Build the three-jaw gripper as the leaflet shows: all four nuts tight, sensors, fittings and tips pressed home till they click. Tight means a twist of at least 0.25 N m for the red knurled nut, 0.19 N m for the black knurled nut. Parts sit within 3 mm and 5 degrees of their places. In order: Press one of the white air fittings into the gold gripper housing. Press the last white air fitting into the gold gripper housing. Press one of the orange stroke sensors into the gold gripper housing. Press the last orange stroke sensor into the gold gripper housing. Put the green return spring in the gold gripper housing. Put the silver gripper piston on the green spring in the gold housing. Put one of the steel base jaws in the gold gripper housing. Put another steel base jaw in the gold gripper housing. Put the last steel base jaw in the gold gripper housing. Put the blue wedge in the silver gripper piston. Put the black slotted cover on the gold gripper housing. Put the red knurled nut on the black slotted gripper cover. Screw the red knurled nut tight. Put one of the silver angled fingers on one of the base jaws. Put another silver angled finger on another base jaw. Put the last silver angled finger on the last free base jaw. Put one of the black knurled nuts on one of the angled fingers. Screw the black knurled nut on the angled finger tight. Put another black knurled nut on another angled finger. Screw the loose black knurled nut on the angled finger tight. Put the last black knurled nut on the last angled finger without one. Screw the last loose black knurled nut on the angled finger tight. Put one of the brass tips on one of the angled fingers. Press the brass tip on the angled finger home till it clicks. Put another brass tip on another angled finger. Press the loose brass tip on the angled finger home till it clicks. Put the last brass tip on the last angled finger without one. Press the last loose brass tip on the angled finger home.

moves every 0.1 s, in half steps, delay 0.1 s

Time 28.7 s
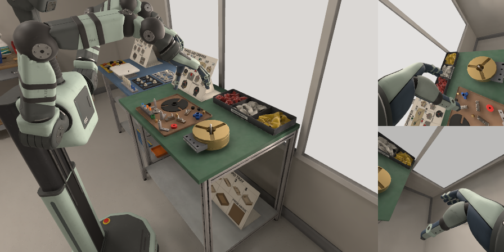C532 R497570427500600500600500505081t513490603i518589604m503589605r489590602e409522394 L476571535499600500400499494074t513505604i520420605m505417605r492466556e388532554

R496500488 L509542579500496500500t500489500i500511500m500511500e510542546
R496498488 L509556592500494500500t500490500i500511500m500511500e505548548
R495498484 L507566599500492500500t500489500i500510500m500511500
R494498479 L502570602501490498500t500489500i500505500m500510500
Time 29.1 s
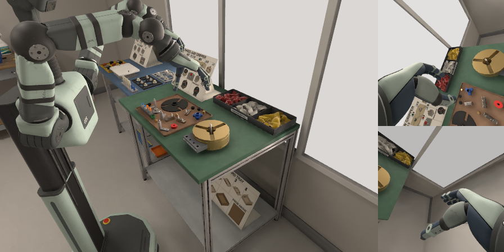C532 R497570425500600500600500505081t513490603i518589604m503589605r489590602e408522392 L478580551499600500400499491048t513492605i520433606m505430605r492466556e390540563

R493498477 L496572600501488498500i500504500m500505500e495562547
R493500477 L485576594501484498500t500497500m500504500e493568546
R496500475 L476580591502480501500m500501500e484566541
R496498473 L468580584502478501500t500493499i500505499m500505499r500500499e477568539
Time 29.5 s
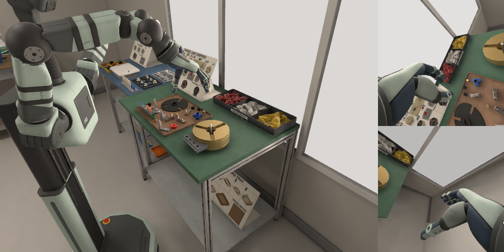C532 R496571420500600500600500505081t513490603i518589604m503589605r489590602e407523389 L477599576499600499402499480030t513482605i520440606m505439605r492466556e386557575

R494498473 L457582572501474498500t500499500i500501500m500501500r499500500e474588540
R494498473 L447582558501472498500t500499500i500499500e473608537
R492500472 L435582550500470500500e467616529
R494500475 L432572539500472500500m500499500
